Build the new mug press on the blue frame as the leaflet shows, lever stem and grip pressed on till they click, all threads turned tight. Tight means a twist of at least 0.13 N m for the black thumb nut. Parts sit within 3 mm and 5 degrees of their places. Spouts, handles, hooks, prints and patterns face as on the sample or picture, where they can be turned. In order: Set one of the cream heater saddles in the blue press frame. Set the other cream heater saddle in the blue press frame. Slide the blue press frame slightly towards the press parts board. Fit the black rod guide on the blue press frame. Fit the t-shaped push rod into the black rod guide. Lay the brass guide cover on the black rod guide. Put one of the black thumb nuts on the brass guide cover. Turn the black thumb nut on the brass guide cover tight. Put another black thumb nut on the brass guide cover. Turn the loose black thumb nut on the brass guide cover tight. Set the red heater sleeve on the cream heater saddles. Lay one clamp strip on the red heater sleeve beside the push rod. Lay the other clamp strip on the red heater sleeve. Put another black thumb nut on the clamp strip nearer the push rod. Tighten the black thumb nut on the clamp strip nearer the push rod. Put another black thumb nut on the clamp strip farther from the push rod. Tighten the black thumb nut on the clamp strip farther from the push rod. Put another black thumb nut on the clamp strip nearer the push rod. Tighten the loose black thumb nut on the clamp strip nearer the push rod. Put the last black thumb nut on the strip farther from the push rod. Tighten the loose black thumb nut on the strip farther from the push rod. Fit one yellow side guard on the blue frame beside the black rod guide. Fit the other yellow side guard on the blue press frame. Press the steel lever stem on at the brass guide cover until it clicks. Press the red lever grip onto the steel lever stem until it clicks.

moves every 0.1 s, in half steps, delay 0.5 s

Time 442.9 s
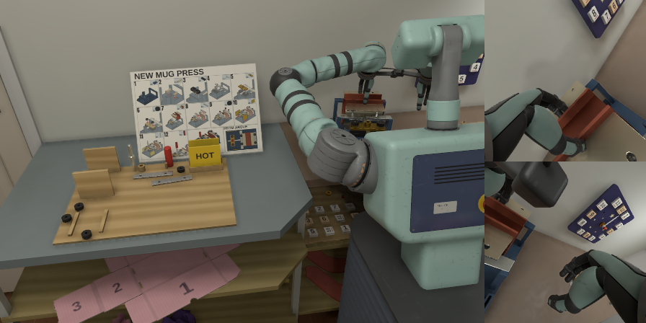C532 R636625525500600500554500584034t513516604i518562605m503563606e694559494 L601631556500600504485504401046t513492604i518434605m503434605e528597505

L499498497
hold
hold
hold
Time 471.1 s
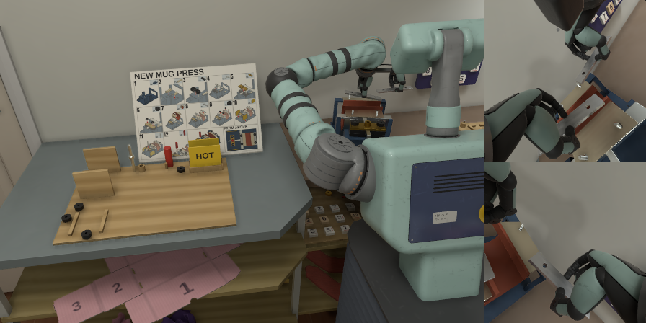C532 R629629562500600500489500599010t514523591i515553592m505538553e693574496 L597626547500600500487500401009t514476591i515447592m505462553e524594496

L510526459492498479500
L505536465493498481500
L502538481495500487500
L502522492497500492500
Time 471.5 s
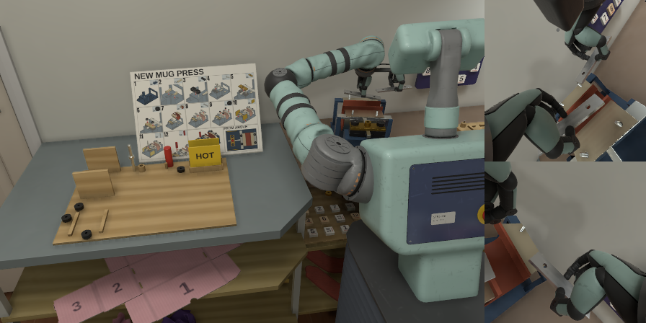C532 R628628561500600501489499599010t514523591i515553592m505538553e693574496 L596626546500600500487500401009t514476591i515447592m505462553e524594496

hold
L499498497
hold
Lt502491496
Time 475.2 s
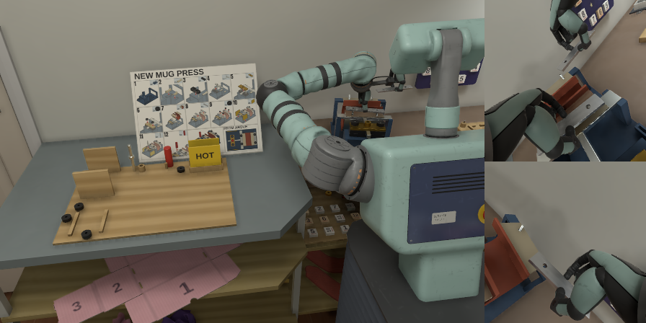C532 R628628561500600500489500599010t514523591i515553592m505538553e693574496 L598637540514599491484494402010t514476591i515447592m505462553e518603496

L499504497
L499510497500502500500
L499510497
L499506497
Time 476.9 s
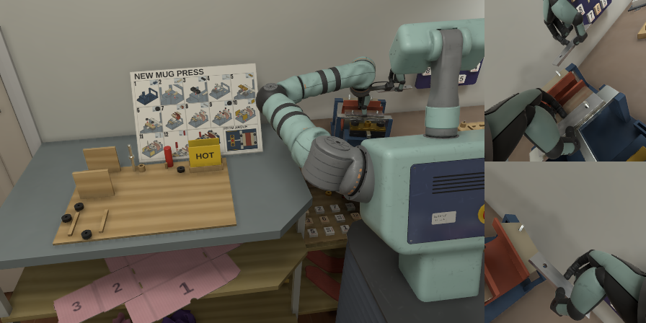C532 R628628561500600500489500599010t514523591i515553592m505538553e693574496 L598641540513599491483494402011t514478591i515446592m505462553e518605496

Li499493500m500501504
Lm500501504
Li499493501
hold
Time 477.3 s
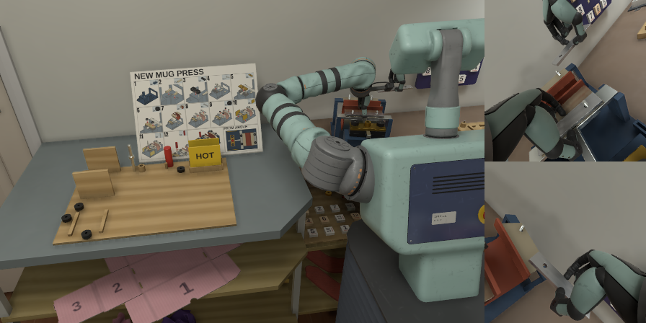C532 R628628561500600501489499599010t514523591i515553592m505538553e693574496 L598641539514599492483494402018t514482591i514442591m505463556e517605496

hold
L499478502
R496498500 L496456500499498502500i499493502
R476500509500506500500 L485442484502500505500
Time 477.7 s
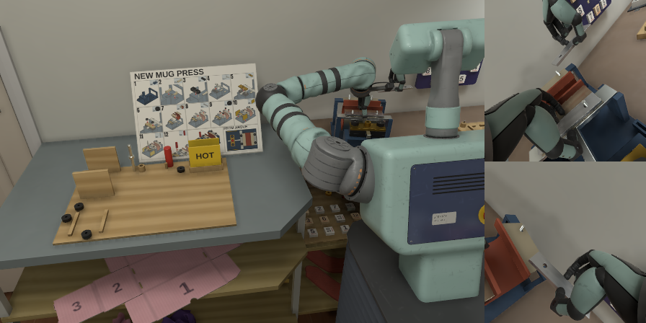C532 R628628561500600501489499599010t514523591i515553592m505538553e693574496 L598641539514599492483494402018t514482591i514440590m505464562e517605496

R452500518499514502500 L472438465507500510500i500503500
R434498525499516502500 L454454446509500513500i501505499
R426498527497518501500 L443472436509500515500i501505499
R422504530497522503500 L445480437507500514500
R429512529498522504500 L454484448505500509500
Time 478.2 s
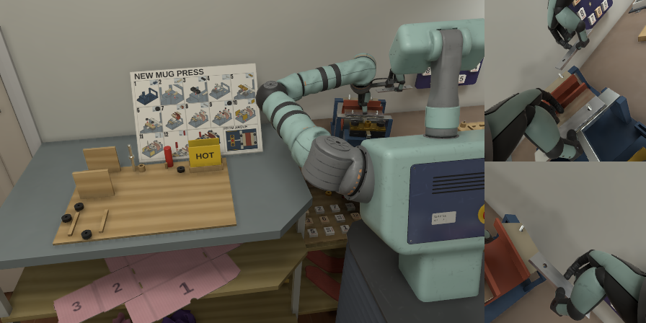C532 R628628562500600500489500599010t514523591i515553592m505538553e693574496 L598636540513599492483494402021t514482591i513434592m505464562e518602496

R454524518501518503500 L473490468500500504500
R479532508501512503500
R497522501501506503500t499507496i502491497
R503506499 L503498499
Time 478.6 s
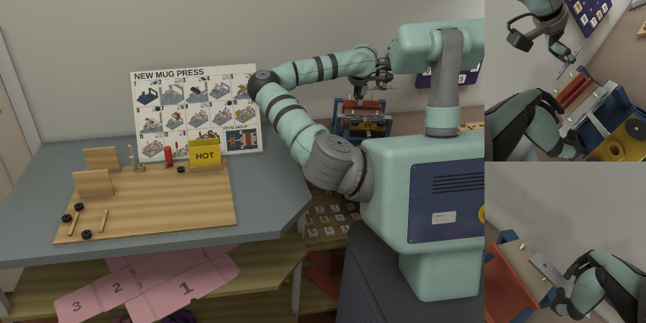C532 R615629568499600498501502600010t514523591i515553592m505538553e677575502 L588627530504600498484499401020t514482591i514438591m505464562e510593490

hold
R500496496500500500500
R500496496500502500500
R500496496503506503500
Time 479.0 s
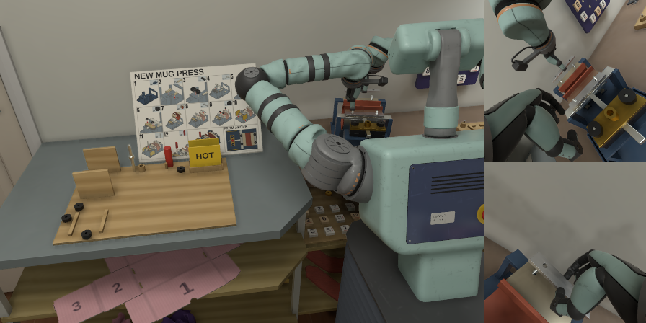C532 R604634572497600497514503599010t514523591i515553592m505538553e664578507 L581625523500600500484500401019t514482591i514439591m505464562e504589486

R498498495506510505500
R498500495505508504500
R500502496
R502502496
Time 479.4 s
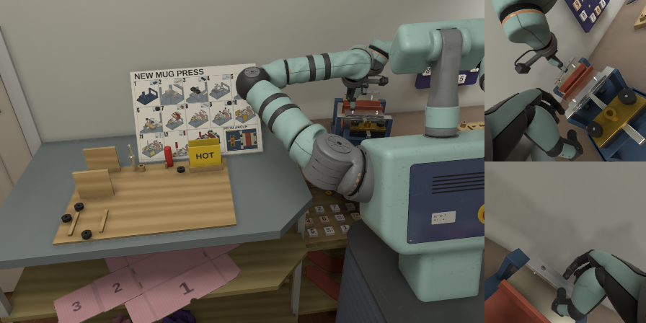C532 R604636572496600497515503599009t513524590i516553593m505538553e663579507 L582625523500600500484500401019t514482591i514439591m505464562e504589485

R501504498
R501504498
R501506498
R501506498
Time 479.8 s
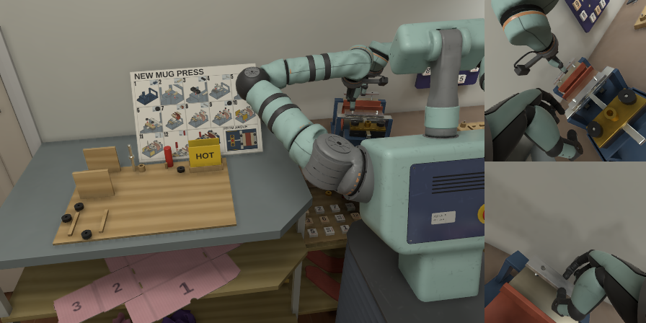C532 R604636572494600500521501598009t513524590i516553593m505538553e664579507 L582625523500600500484500401019t514482591i514439591m505464562e504589485

R501506498t502506498i501491495
hold
hold
hold
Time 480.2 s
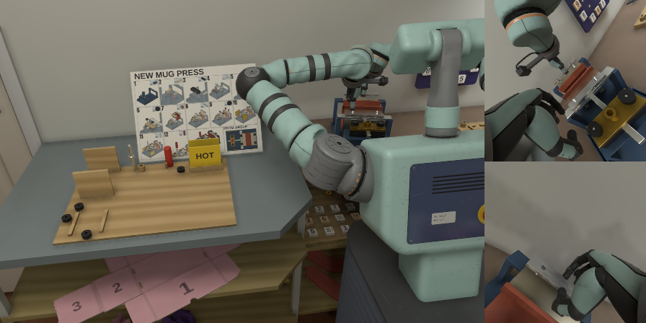C532 R604637572493600501521501598009t513524590i516553593m505538553e664579507 L582625523500600500484500401019t514482591i514439591m505464562e504589485

hold
hold
hold
R503498497
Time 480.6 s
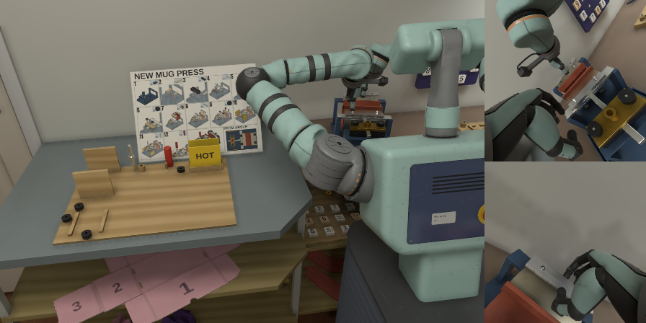C532 R604638572493600500521501598009t513524591i516552592m505538553e664580507 L581626523500600500484500401019t514482591i514439591m505464562e504589486

hold
Rt501508496i500494498
hold
hold
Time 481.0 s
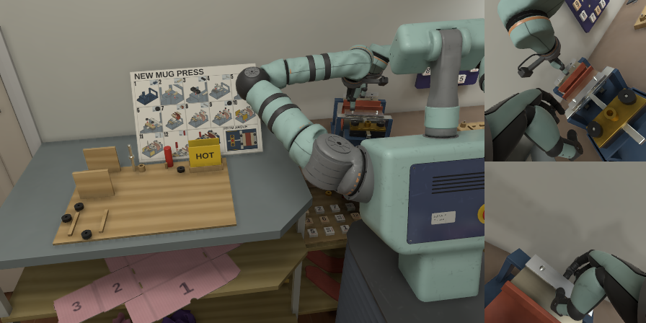C532 R604638572493600501521501598009t514523591i516551591m505538553e664580507 L582625523500600500484500401019t514482591i514439591m505464562e504589485

R501502498491500500500
R503508499481500502500
R502508501483500503500
R503506499486500502500
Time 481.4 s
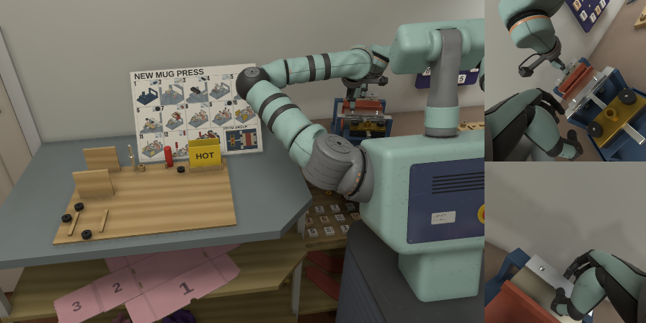C532 R604638572493600500521501598009t514523591i516551591m505538553e664580507 L582625523500600500484500401019t514482591i514439591m505464562e504589485

hold
hold
hold
Rt501504498i501497499
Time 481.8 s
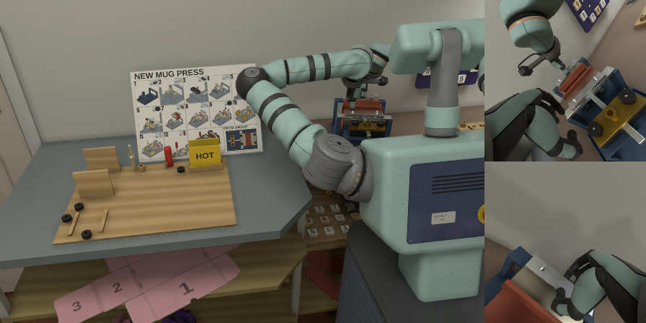C532 R604639572493600493521508598008t514524591i515551591m505538553e663581508 L581625523500600500484500401019t514482591i514439591m505464562e504589485

Rt500499500i500499500
Ri500501500
Rt500498500i500502500
Rt500498500i500503500
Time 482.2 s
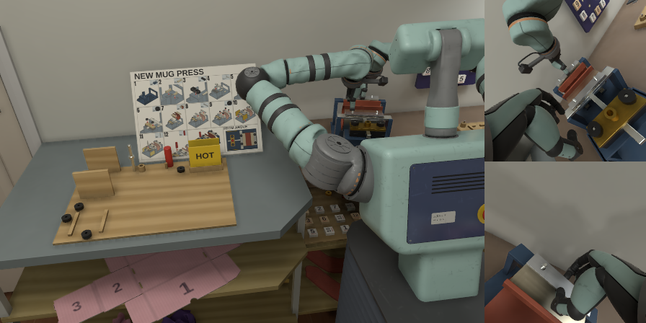C532 R604640572491599487521515597008t514524591i515551591m505538553e662582509 L581625523500600500484500401019t514482591i514439591m505464562e504589485

Rt499497500i499503500
Rt499494500i498507500m500499504
Rt500496499m500500505
Rt500498499i499505500m500500506
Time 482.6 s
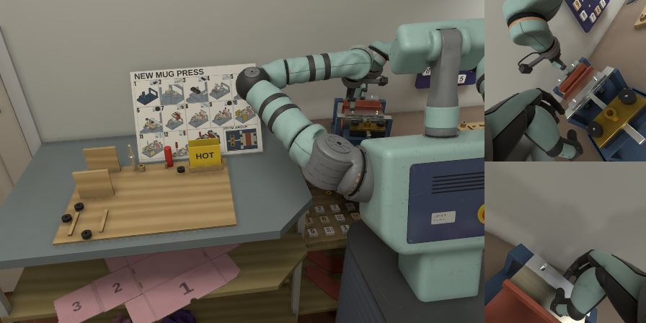C532 R604640572492599487521514597010t514523591i515552592m505538553e662582509 L581625523500600500484500401019t514482591i514439591m505464562e504589485

Rm500500505
Rm500500504
Rm500499503
hold
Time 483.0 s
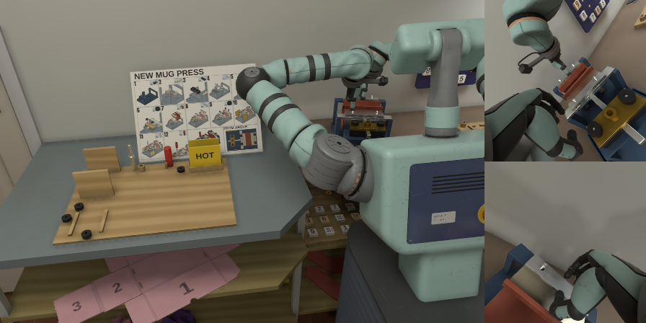C532 R604640572492599487521514597017t513518591i514558592m505537554e662582509 L582625523500600500484500401019t514482591i514439591m505464562e504589485

hold
Rm500500501 Li500499502m500500501
Lt500504506i499494508m500499510
Lt501514512i501483513m499491527
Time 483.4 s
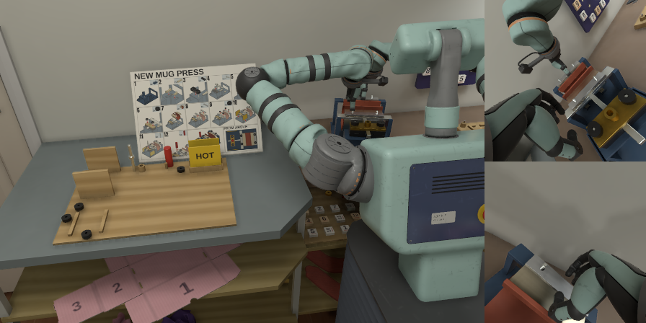C532 R604640572492599487521514597019t513517590i514561592m505537561e662582509 L582625523500600500484500401019t514482591i514439591m505464562e504589485

Lt500524512i502478511m498467539
Lt500524507i504481505m499450533
Lt498516501m500460517
Li502495499m500476503
Lm500489499
Lm500493500
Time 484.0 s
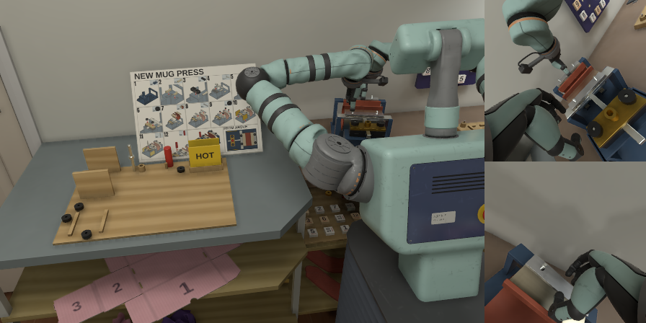C532 R604640572492599487521514597019t513517590i514561592m505536562e662582509 L582625523500600500484500401033t515490600i513427602m504461580e504589485

R501492498 L497496501500498500500t500493501i501506501m500504500
R501472498 L479496517500486500500t500487501i501511501m500512500
R501450494500498500500 L460496534502472501500t500484501i500514501
R502442477509482495500 L450496541502464501500t500486500i500512500m500512500
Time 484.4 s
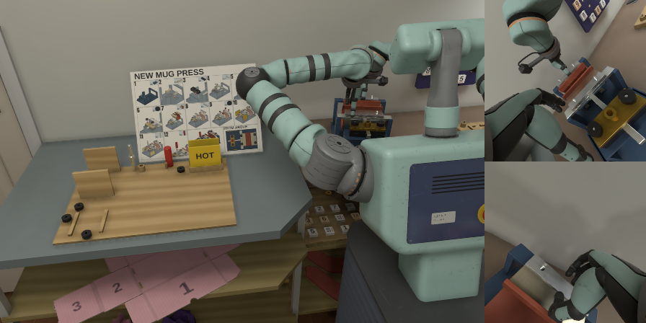C532 R604640572492599487521514597019t513517590i514561592m505536562e662582509 L582625523500600500484500401081t513510603i517412604m504416605e504589485

R504444458515464491500 L454496538500466500500t500488500i500512500m500512500
R506456443517458492500 L475496521500480500500t500493500i500510500m500511500
R508468440516462494500 L493496506502494501500t500495500i500505500m500505500
R508482459511478496500 Lt500497500i500501500m499500500
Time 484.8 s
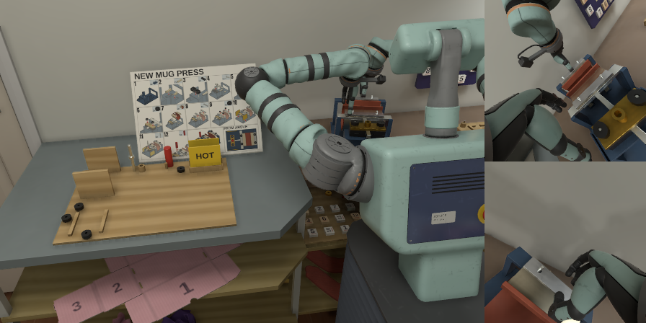C532 R604636572492599487520514597019t513517590i514561592m505536562e662581508 L578625526500600500491500400070t513501604i518419605m504420605e504589485

Lt500492500i500502500m500501500
Lt500499500
Lt500495499i500506499m500504499
Lt500503500i500500499m500501500
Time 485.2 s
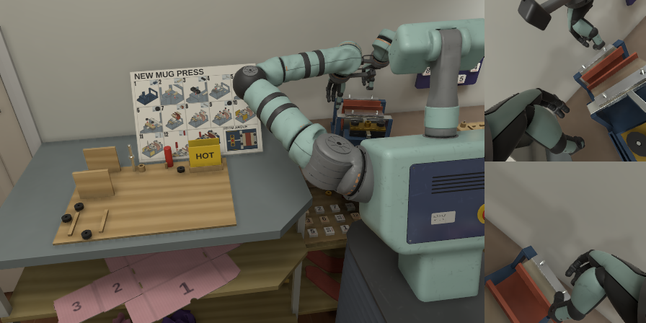C532 R605626563499600497496503600019t513517590i514561592m505536562e670574503 L571625533500600500511500401043t513489604i518433605m504433605e503588484

Li500499500
L504496495
hold
hold
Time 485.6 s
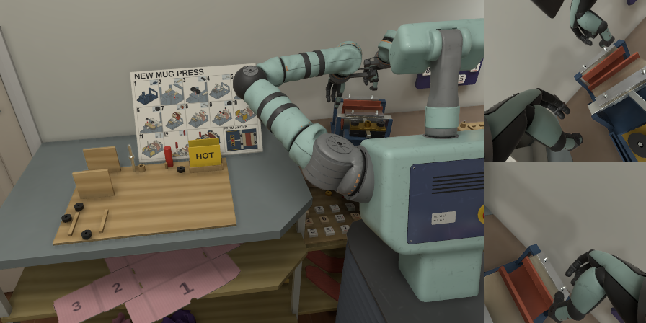C532 R605625560500600500489500599019t513517590i514561592m505536562e674572501 L570625533500600500511500401037t513484604i518435605m504434605e503588484

L501496498
hold
hold
B498502501
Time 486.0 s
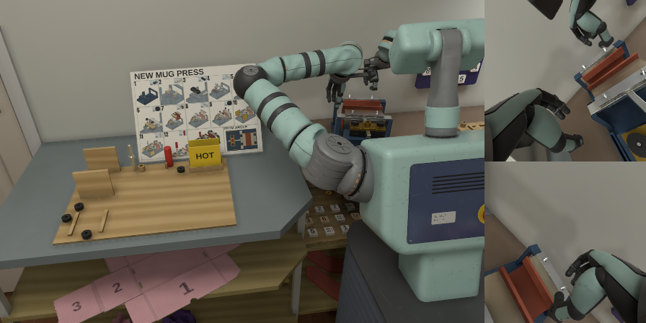C532 R605625560500600500489500599019t513517590i514561592m505536562e674571501 L571625533500600500511500401039t513486604i518435605m503435605e503588484

B492510506
R498496495 B484520512
B476529517
B469536521
B463542524
B460546527
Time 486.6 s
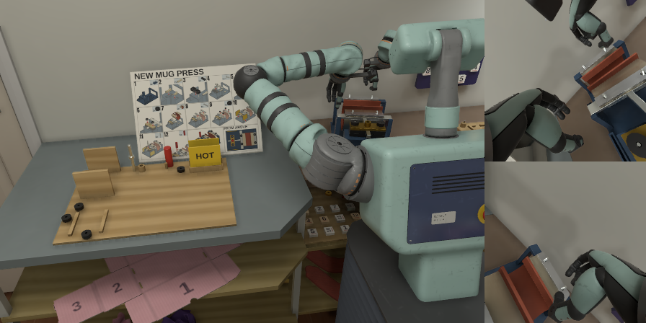C532 R605625560500600500489500599019t513517590i514561592m505536562e674572501 L571625533500600500511500401039t513486604i518435605m503435605e503587483

B460546528
B462544527
B466541524
B471535520
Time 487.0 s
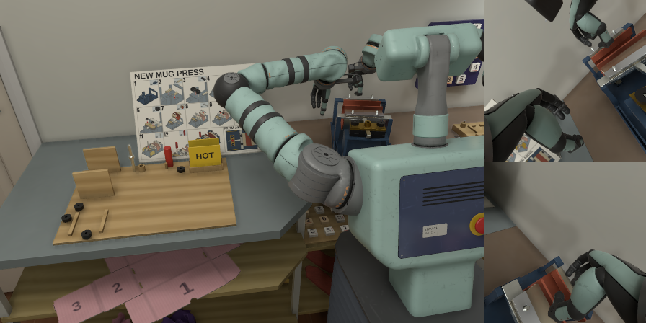C532 R586625548500600500484500599019t513517590i514561592m505536562e658571493 L553625520500600500516500401039t513486604i518435605m503435605e488587466

B477527516
B485517511
B493508505
B500506503
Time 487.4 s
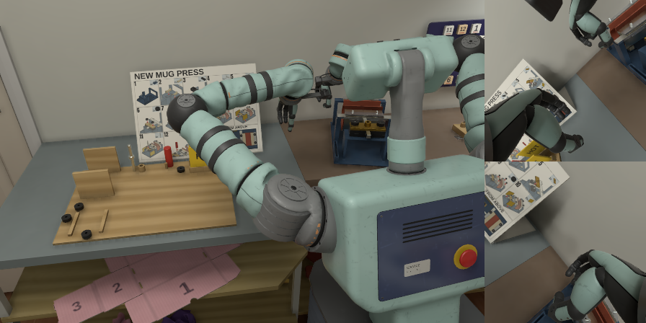C532 R556625525500600500476500597019t513517590i514561592m505536562e633571477 L526625494500600500524500403039t513486604i518435605m503435605e465587437

B504512507
B507522513
B509533519
B511542524
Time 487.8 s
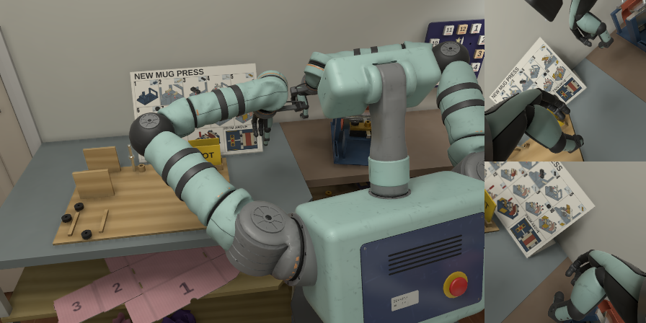C532 R538625510501600500471500596019t513517590i514561592m505536562e618572467 L509625478500600501529501404039t513486604i518435605m503435605e453588418

B512549528
B514555531
B515559533
B516562535
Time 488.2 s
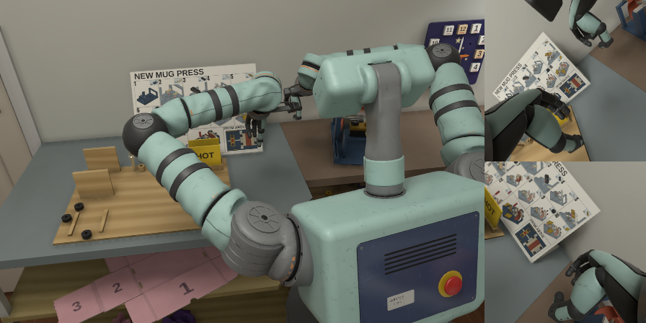C532 R531626511499600500469500595019t513517590i514561592m505536562e609572467 L503625477499600500531500405039t513486604i518435605m503435605e445588414

B516564537
B515564537
B515562535
B514557532
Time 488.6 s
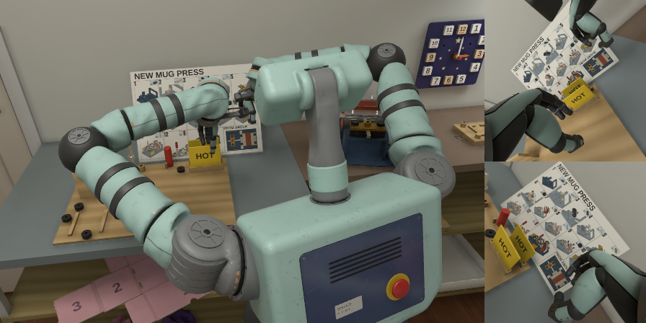C532 R495625504500600500461500592019t513517590i514561592m505536562e577572468 L470625469500600500539500408039t513486604i518435605m503435605e419588402

B513552530
B511545526
B509536521
B507527516
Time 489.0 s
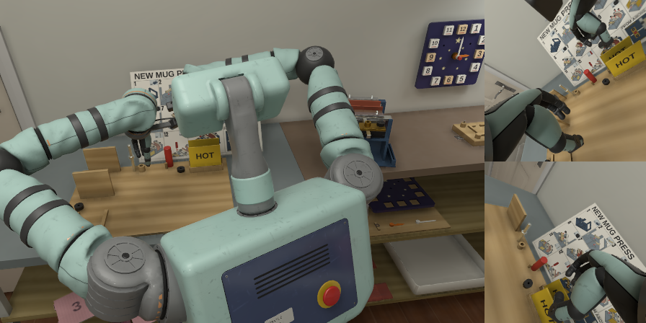C532 R449625493500600500451500587019t513517590i514561592m505536562e536571466 L428625455500600500549500413039t513486604i518435605m503435605e385587382

B505518510
B503508504
hold
hold
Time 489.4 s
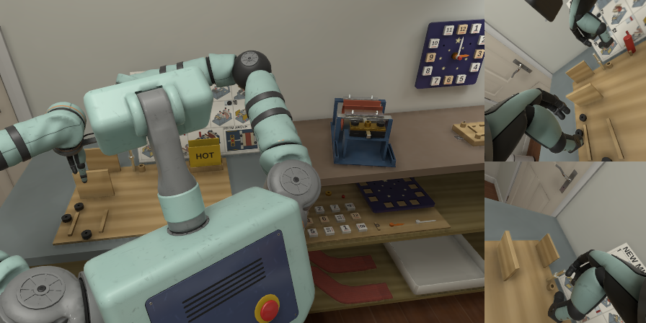C532 R413625479501600500443500582019t513517590i514561592m505536562e502571461 L395625439500600500557500418039t513486604i518435605m503435605e360587364

hold
hold
hold
hold
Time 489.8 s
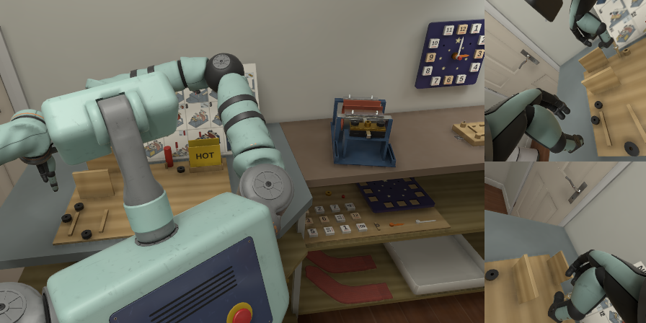C532 R400625473501600500440500580019t513517590i514561592m505536562e490571458 L384625433500600500560500420039t513486604i518435605m503435605e351587356

hold
hold
R538496498500490500500 L496520527500490500500
R572498498500480500500 L492544556500480500500
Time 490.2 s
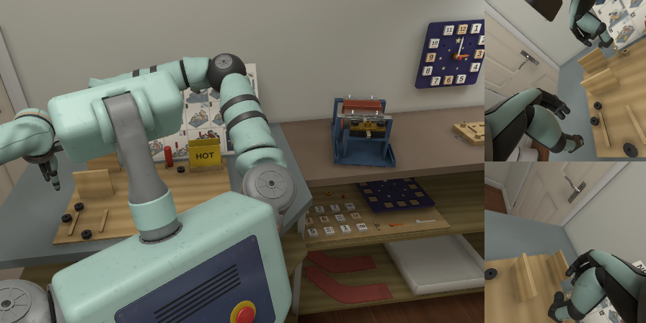C532 R401625474500600500441500580019t513517590i514561592m505536562e489571458 L384625433500600500559500420039t513486604i518435605m503435605e351587356

R586498500499476502500 L492556575500476500500
R581498500500478500500 L490562584502472501500
R550498497498488499500 L490572575502470501500
R515496496498496499500 L490580559502472501500
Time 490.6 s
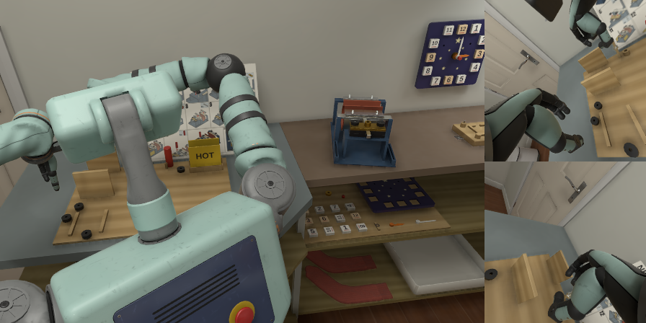C532 R400625474500600500441500580019t513517590i514561592m505536562e489572458 L384625433500600500560500420039t513486604i518435605m503435605e351587356

L491580533502480501500
L495568511502486501500
R502496496 L499538502
hold
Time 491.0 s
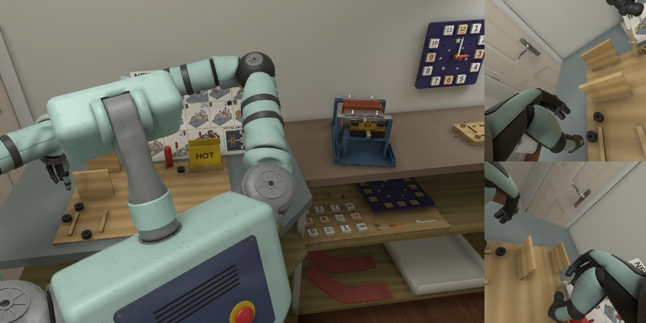C532 R417625473499600501428499570019t513517590i514561592m505536562e508572462 L382637449500600499573499431039t513486604i518435605m503435605e357593370

L502498496
hold
hold
hold
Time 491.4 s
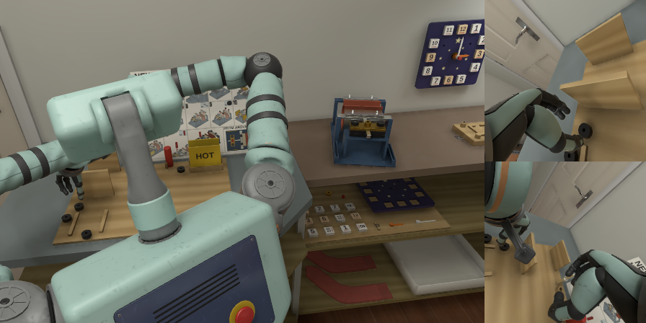C532 R418625473500600500427500569019t513517590i514561592m505536562e510573462 L380654458500600499583499444039t513486604i518435605m503435605e362602380

R499498497
L498496499
R499496497 L496498498
L499498497
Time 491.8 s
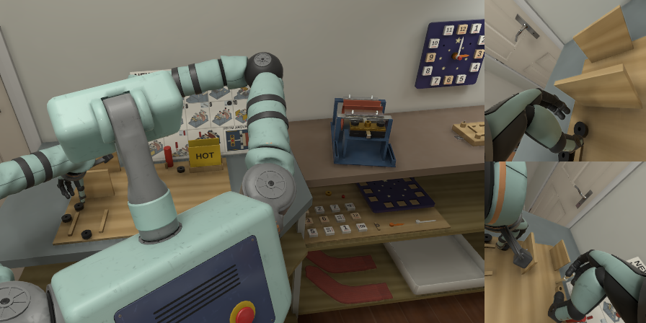C532 R419625473500600500427500569019t513517590i514561592m505536562e511573462 L381656458500600500583500445039t513486604i518435605m503435605e362603380

hold
hold
L502512496
L503528495502498501500
L502530496
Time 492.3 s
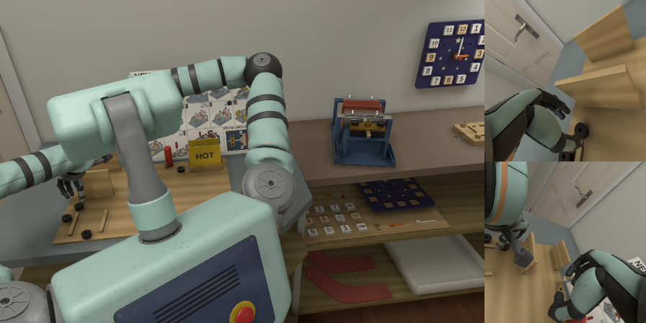C532 R418625473500600500427500569019t513517590i514561592m505536562e510573462 L380656458500600500583500445039t513486604i518435605m503435605e362604380

L501526498
L501512498
L502502496
hold
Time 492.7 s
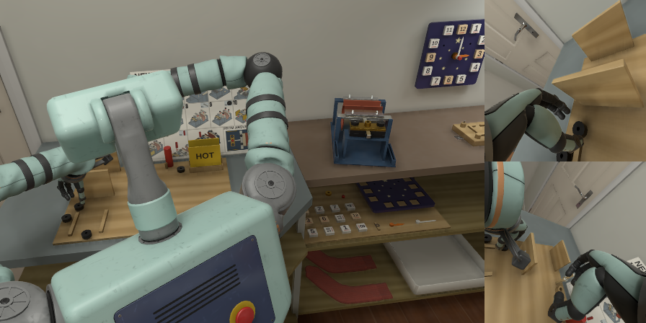C532 R418625473500600500427500569019t513517590i514561592m505536562e510573462 L380658458500600500584500445039t513486604i518435605m503435605e362604380

hold
Lt500497500i500503500m500503500
Lt500495500i500505500m500505500
Li500505500m500505500
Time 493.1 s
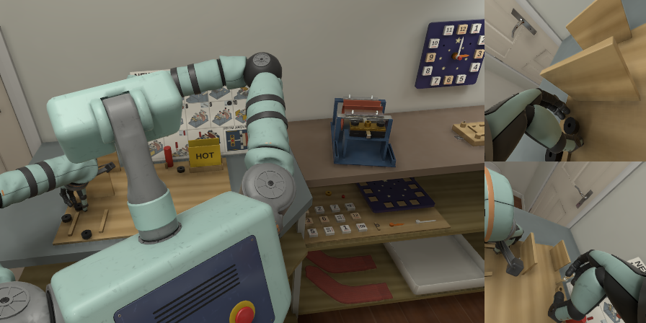C532 R418625473500600500427500569019t513517590i514561592m505536562e510573462 L380663458500600500584500446039t513486604i518435605m503435605e362608380

Lt500495500i500505500m500505500
Lt500496500i500505500m500505500
Lt500496500i500505500m500505500
Lt500496500i500505500m500505500
Lt500496500i500505500m500505500
Lt500501500i500501500m500505500
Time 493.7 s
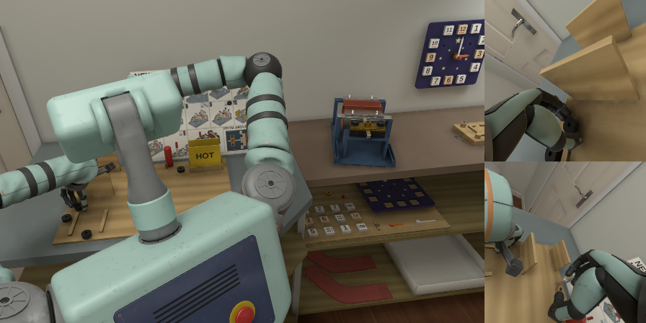C532 R418625473500600500427500569019t513517590i514561592m505536562e510573462 L380663458500600500584500446032t513483604i518439605m503439605e362608380

Lt500499500i500501500m500501500
Lt500494499i500504499m500501499
Lt501488497i500507498m500501499
Lt500489497i500506498
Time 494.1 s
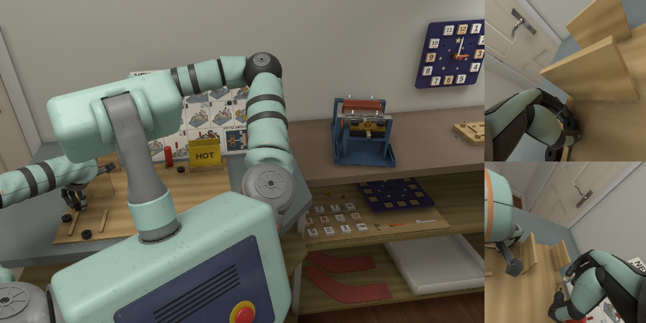C532 R418625473500600500427500569019t513517590i514561592m505536562e510573462 L380663458500600500584500446022t513479605i518444605m503445605e362608380

Li499507498m500503499
Li499507498m500504499
Lt501491498
Lt501490498
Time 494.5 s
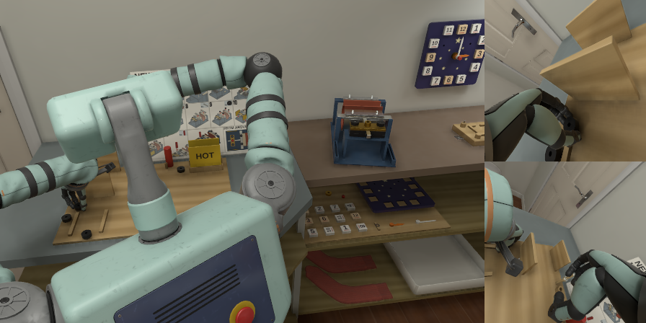C532 R418625473500600500427500569019t513517590i514561592m505536562e510573462 L380663458500600500584501446021t513479605i518446606m503447606e362608380

hold
Rt501499503i500503504m500500503
Rt501492510i500512511m499502517
Rt501481513i501522512m498520535
